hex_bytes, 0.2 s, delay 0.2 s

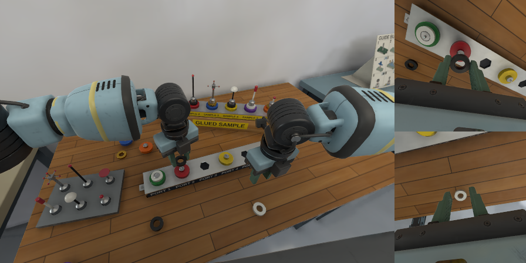R 180 415 232, 1 100 0, 94 -1 35, 34. L -54 414 292, 1 100 0, 83 -1 56, 36. Base. Head -8 45. Camera 518, 0 71 71, 100 0 0

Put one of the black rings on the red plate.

800800800800800800B057FC800825800800800FDD800800800800800
